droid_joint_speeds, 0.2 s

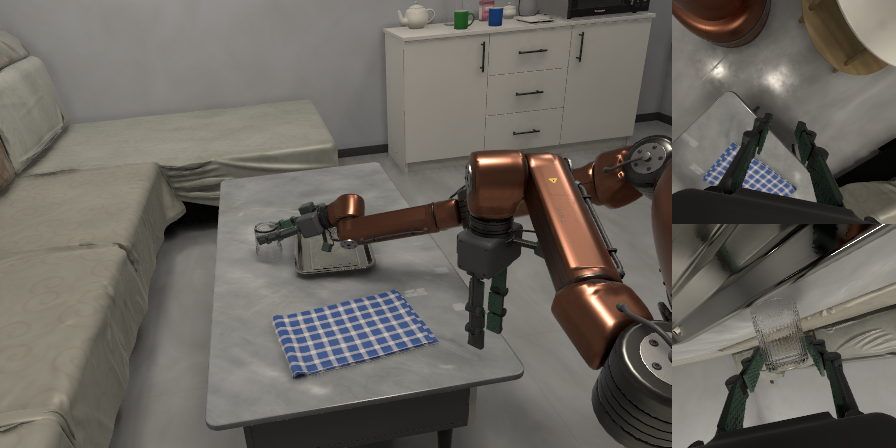R joints 66 56 -21 27 27 -8 37, 943 -826 75, 82 -45 -35, 49 87 1, 71. L joints 111 33 -58 111 93 -106 47, 612 -77 215, 0 0 -100, 82 57 0, 42. Torso joints 14. Camera 940 637 786, -12 -89 -43, -98 16 -7

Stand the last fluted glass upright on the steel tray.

[-0.34, 0.00, 0.36, 0.46, -0.38, -0.20, 0.24, 0.60, 0.00, 0.00, 0.00, 0.00, 0.00, 0.00, 0.00, 0.69, 0.000]
